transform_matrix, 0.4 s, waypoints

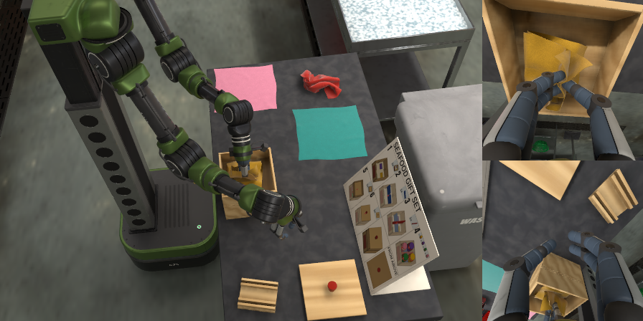R 511 -572 199, 0 0 -100, -81 -58 0, 18, tips 0 -18 146, 12 17 147, -12 17 147. L 399 -322 169, 0 0 -100, 1 -100 0, 0, tips 0 7 146, 12 -4 147, -12 -5 148. Base. Camera 404 -1271 1566, -1 58 -81, 99 -8 -7
right matrix: 0.582 -0.813 0.004 0.511 -0.813 -0.582 0.003 -0.572 0.000 -0.005 -1.000 0.199; gripper: 0.018; thumb: 0.000 -0.018 0.146; index: 0.012 0.017 0.147; middle: -0.012 0.017 0.147
left matrix: 1.000 0.006 0.001 0.399 0.006 -1.000 0.004 -0.322 0.001 -0.004 -1.000 0.169; gripper: 0.000; thumb: 0.000 0.007 0.146; index: 0.012 -0.004 0.147; middle: -0.012 -0.005 0.148
base: 0.000 0.000 0.000

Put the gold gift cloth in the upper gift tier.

right gripper: 0.019; thumb: 0.000 -0.019 0.146
left matrix: 1.000 0.006 0.002 0.401 0.006 -1.000 -0.003 -0.338 0.002 0.003 -1.000 0.145; thumb: 0.000 -0.006 0.140; index: 0.012 0.006 0.143; middle: -0.012 0.007 0.142
